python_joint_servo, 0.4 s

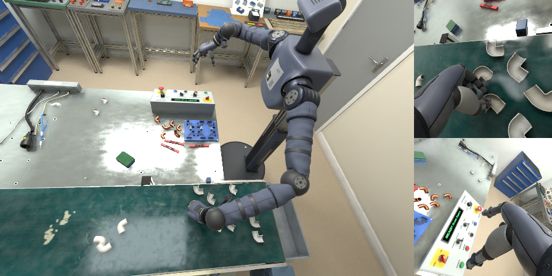R joints 64 56 -53 133 54 -96 64, 465 -203 395, -1 0 -100, 100 0 -1, 96, tips 15 -12 123, 24 101 126, 6 106 126, -10 40 66, -21 39 60. L joints 15 70 -21 62 98 -65 -70, 431 604 154, -16 16 -97, -72 65 22, 5, tips 15 -33 124, 15 -61 126, 7 -44 74, -10 -40 66, -21 -39 59. Torso joints 825. Base. Camera 507 752 1011, -9 -56 -83, -99 -2 13
right.servo_j([1.111, 0.973, -0.923, 2.318, 0.947, -1.680, 1.115])
right.gripper.move(0.096)
right.move_thumb(0.015, -0.012, 0.123)
right.move_index(0.024, 0.101, 0.126)
right.move_middle(0.006, 0.106, 0.126)
right.move_ring(-0.010, 0.040, 0.066)
right.move_little(-0.021, 0.039, 0.060)
left.servo_j([0.261, 1.216, -0.373, 1.084, 1.703, -1.143, -1.217])
left.gripper.move(0.005)
left.move_thumb(0.015, -0.033, 0.124)
left.move_index(0.015, -0.061, 0.126)
left.move_middle(0.007, -0.044, 0.074)
left.move_ring(-0.010, -0.040, 0.066)
left.move_little(-0.021, -0.039, 0.059)
torso.move(0.825)
base.move(0.000, 0.000, 0.000)

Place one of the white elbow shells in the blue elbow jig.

right.servo_j([1.112, 0.971, -0.924, 2.318, 0.946, -1.682, 1.115])
right.move_index(0.024, 0.105, 0.124)
right.move_middle(0.007, 0.105, 0.126)
right.move_ring(-0.010, 0.041, 0.066)
left.servo_j([0.262, 1.207, -0.375, 1.072, 1.699, -1.139, -1.227])
left.gripper.move(0.000)
left.move_thumb(0.015, -0.039, 0.124)
left.move_index(0.017, -0.053, 0.126)
left.move_ring(-0.010, -0.040, 0.065)
